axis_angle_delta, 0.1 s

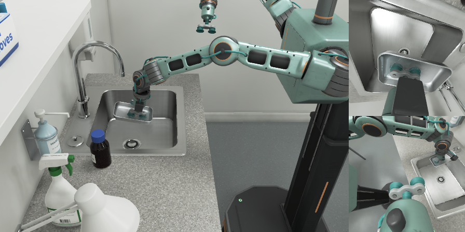R 442 -143 380, 11 70 -71, 99 -13 2, 40. L 725 24 78, 21 -7 -98, 98 1 21, 0. Camera 584 1135 861, -1 -82 -58, -100 1 1

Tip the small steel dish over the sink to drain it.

right position: 0.0 0.0 0.0
left position: 0.9 -0.2 0.2; rotation: -0.28 -0.96 0.00 7.3
